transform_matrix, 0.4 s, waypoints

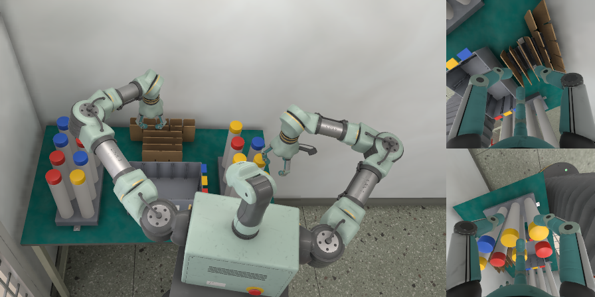R 403 -120 1079, 0 0 -100, -79 62 0, 56, tips 0 -40 146, 29 17 146, -30 17 146. L 558 355 994, 9 2 -100, 98 18 10, 42, tips 0 36 147, 22 -12 147, -22 -13 147. Base. Camera -455 117 2264, 60 -3 -80, 11 -99 12
right matrix: -0.619 -0.785 -0.003 0.403 -0.785 0.619 -0.002 -0.120 0.003 0.001 -1.000 1.079; gripper: 0.056; thumb: 0.000 -0.040 0.146; index: 0.029 0.017 0.146; middle: -0.030 0.017 0.146
left matrix: -0.184 0.978 0.094 0.558 0.983 0.183 0.019 0.355 0.001 0.096 -0.995 0.994; gripper: 0.042; thumb: 0.000 0.036 0.147; index: 0.022 -0.012 0.147; middle: -0.022 -0.013 0.147
base: 0.000 0.000 0.000

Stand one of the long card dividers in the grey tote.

right matrix: -0.620 -0.785 -0.003 0.403 -0.785 0.620 -0.001 -0.120 0.003 0.001 -1.000 1.079; gripper: 0.058; thumb: 0.000 -0.037 0.147; index: 0.032 0.019 0.147; middle: -0.031 0.019 0.147
left matrix: -0.185 0.977 0.109 0.621 0.983 0.183 0.023 0.339 0.002 0.111 -0.994 0.921; gripper: 0.019; thumb: 0.000 0.020 0.146; index: 0.012 -0.007 0.145; middle: -0.012 -0.007 0.145
